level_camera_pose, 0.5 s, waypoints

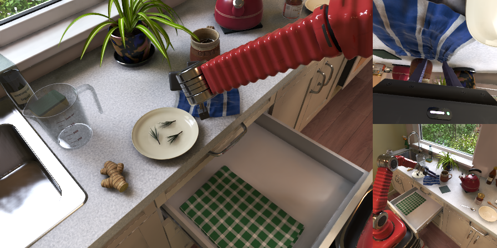R -21 552 670, -8 59 80, -100 -2 -8, 52. Camera 882, -5 76 65, 100 7 0
R495638417492559580400498492052

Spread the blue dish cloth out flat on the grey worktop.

R508635409498583555400499498023
